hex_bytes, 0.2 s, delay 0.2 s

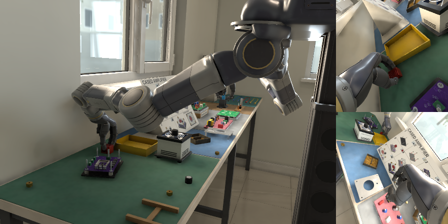R 286 215 1371, -7 100 -1, -96 -7 -26, 10, tips 18 29 107, 17 65 108, 6 44 74, -10 40 66, -21 39 59. L -210 354 1017, 0 100 2, -34 2 -94, 30, tips 15 -26 125, 24 -69 125, 7 -71 125, -10 -40 66, -21 -39 59. Base. Camera 386, 1 21 98, 100 -5 0

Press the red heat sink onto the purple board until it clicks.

7FD804802800800800E618008008008008008008008008008008008008008008007FB7FF803800800800BF97FE7C78008028298027F27E9800800800800800800800800800800
